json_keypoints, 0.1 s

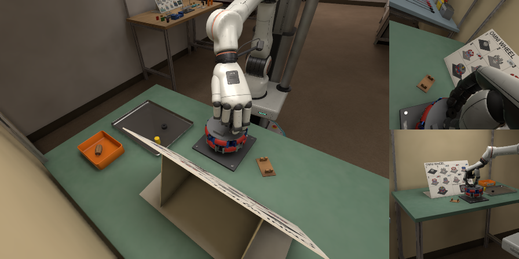R 622 88 122, 0 -1 -100, 79 62 0, 24, tips 21 44 177, 34 91 178, 9 88 178, -14 58 93, -31 55 84. Camera 1068 231 555, -59 -40 -71, -52 85 -5
{"arm": {"points": [621.0, 90.1, 241.8, 604.2, 75.0, 122.0, 638.8, 102.0, 121.8], "thumb": [21.4, 44.2, 176.6], "index": [33.6, 90.6, 177.9], "middle": [9.4, 88.3, 178.4], "ring": [-14.0, 57.5, 93.4], "little": [-30.5, 55.2, 84.3]}}

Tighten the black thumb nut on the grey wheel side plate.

{"arm": {"points": [622.4, 87.7, 241.9, 610.3, 72.0, 121.9, 633.4, 103.8, 121.9], "thumb": [21.8, 47.0, 176.6], "index": [33.6, 86.6, 177.9], "middle": [9.4, 86.1, 178.3], "ring": [-14.0, 57.5, 93.5], "little": [-29.5, 55.7, 83.8]}}
